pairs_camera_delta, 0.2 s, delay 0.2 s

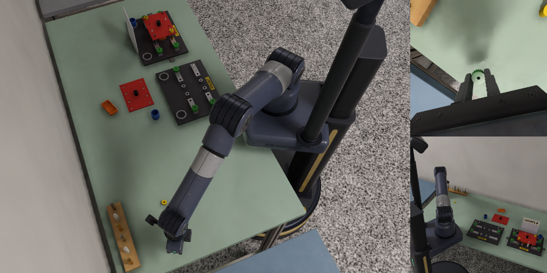R -88 349 1263, 0 50 86, 10 -86 50, 25. Base. Camera 2134, -1 -50 -87

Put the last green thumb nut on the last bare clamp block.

position x=+6 y=-89 z=+38 rotation rx=+0.1 ry=-8.3 rz=-14.7 grip=-5 | base forward=+0 left=+0 turn_left=+0.0
